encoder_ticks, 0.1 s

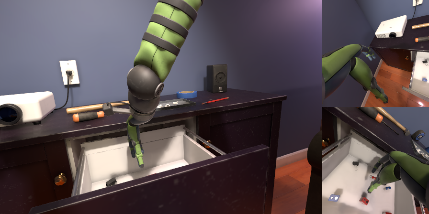R joints 6 41 -6 111 -107 34 129, 637 -382 710, -1 1 -100, 70 -71 -2, 27, tips 14 11 149, 23 75 149, 5 31 119. L joints -45 38 -14 80 -37 48 51, 670 -69 1055, 0 0 -100, -100 0 0, 118, tips 15 27 141, 23 -110 144, 6 -110 144. Torso joints 370. Camera 364 0 965, 43 -87 -23, -90 -42 -7
2121,2512,1977,3309,835,2431,3511,27,14,11,149,23,75,149,5,31,119,1533,2476,1888,2953,1623,2589,2626,118,15,27,141,23,-110,144,6,-110,144,370

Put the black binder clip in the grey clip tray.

2121,2512,1977,3309,834,2431,3511,80,14,-25,142,16,107,145,6,33,87,1533,2475,1888,2954,1623,2589,2626,118,15,27,141,23,-110,144,6,-110,144,370
